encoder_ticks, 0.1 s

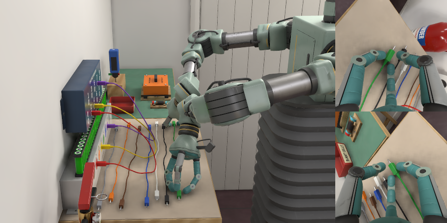R joints 82 26 -111 103 111 -136 28, 493 -257 21, 17 -65 -74, -19 72 -67, 27, tips 0 -22 146, 19 10 147, -18 11 147. L joints 83 22 -112 102 112 -135 28, 497 226 22, 20 64 -75, 22 71 67, 26, tips 0 21 147, 18 -10 146, -18 -11 146. Torso joints 420. Base. Camera 549 1194 635, -2 -93 -37, -100 2 0
2985,2343,786,3215,3315,500,2362,27,0,-22,146,19,10,147,-18,11,147,2991,2296,779,3205,3321,507,2363,26,0,21,147,18,-10,146,-18,-11,146,420,0,0,2048

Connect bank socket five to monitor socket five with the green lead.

2981,2353,787,3214,3309,504,2359,19,0,-17,146,15,8,147,-14,8,147,2985,2305,782,3200,3313,510,2353,18,0,15,146,14,-8,146,-14,-8,146,420,0,0,2048
